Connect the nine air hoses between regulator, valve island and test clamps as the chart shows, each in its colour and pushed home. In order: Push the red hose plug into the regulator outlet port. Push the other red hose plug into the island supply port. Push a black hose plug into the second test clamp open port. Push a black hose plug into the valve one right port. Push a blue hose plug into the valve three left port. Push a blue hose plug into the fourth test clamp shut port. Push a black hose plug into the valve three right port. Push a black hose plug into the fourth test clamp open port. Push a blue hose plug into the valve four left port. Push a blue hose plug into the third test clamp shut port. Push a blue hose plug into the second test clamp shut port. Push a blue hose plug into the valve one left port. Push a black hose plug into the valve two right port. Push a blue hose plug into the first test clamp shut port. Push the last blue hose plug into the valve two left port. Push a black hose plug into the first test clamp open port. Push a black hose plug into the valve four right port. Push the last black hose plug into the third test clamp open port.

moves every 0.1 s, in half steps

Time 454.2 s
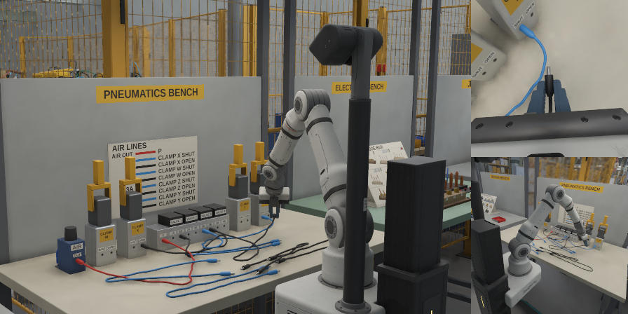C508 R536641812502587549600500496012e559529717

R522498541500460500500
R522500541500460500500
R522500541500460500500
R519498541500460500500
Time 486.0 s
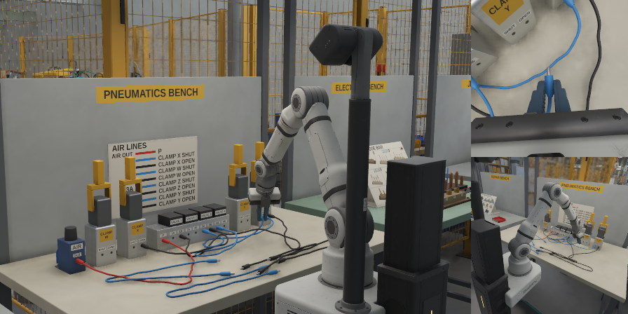C508 R523641799493592538598500518012e557527712

R490498519503460500500
R488498519503462500500
R488498519503462500500
R488502519504462501500
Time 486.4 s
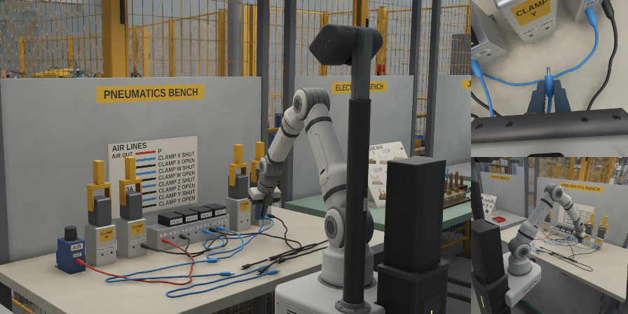C508 R520641803482591537590500544012e558529715

R486508520509464506500
R483516523511468508500
R476530530511474508500
R469542534510480507500
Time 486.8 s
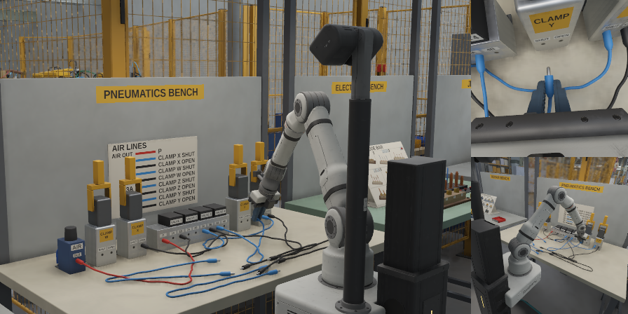C508 R517644808470588537578500563012e559532720

R469536532506486506500
R476522524503492503500
R486506514
hold
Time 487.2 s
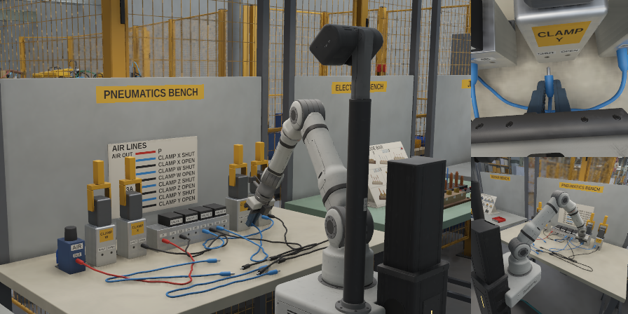C508 R511650814465586537573500568012e556538726

hold
hold
R494500506497498497500
R487498513
